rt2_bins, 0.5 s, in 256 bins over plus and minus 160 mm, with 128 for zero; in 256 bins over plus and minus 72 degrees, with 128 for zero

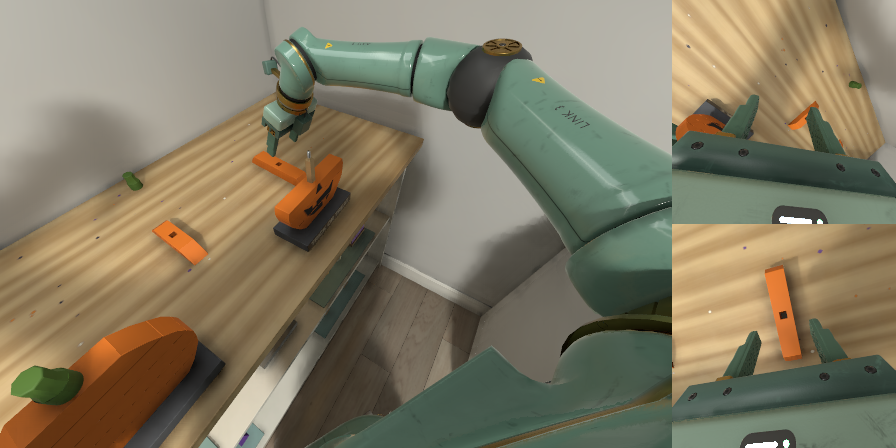R 718 -165 102, 37 18 -91, 45 -89 0, 64. L 473 308 269, 33 5 -94, 88 -37 29, 63. Base. Camera 182 -34 459, 56 -28 -78, -45 -89 0

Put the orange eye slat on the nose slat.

0 127 128 87 129 128 128 106 128 128 128 128 128 128 108 128 128 128
